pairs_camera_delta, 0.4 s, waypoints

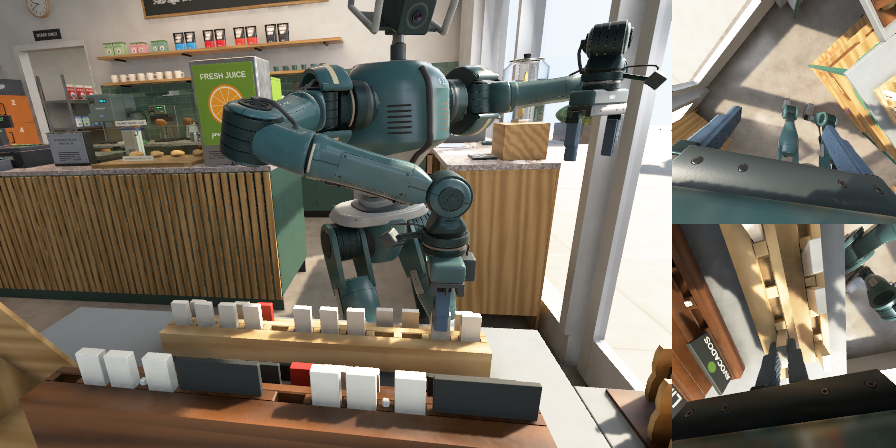R 168 155 580, 4 95 30, 16 -31 94, 11. L 522 -147 740, 5 95 30, -91 17 -39, 110. Base. Camera 414, -5 -95 -30

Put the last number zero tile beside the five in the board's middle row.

R: position x=-23 y=-38 z=-55 rotation rx=-0.1 ry=+0.0 rz=-0.1 grip=-11 | L: position x=+0 y=+0 z=+0 | base forward=+0 left=+0 turn_left=+0.0
